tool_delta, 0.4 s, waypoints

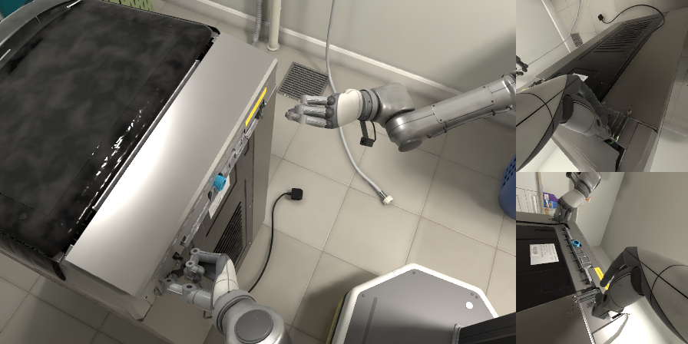R 75 728 502, -97 17 19, -26 -71 -66, 5, tips 17 35 122, 18 66 124, 7 47 80, -11 43 71. L -132 727 173, -92 26 28, -38 -62 -69, 0, tips 19 -44 121, 19 -59 123, 7 -47 76, -11 -44 68. Base. Camera 718, 2 89 45, 100 -2 0

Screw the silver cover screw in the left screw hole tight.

R500500500500500500501t500500500i500499500m500500500r500500499 L499501502500500500506t498510501i499494501m499499504r500500504 B500500500
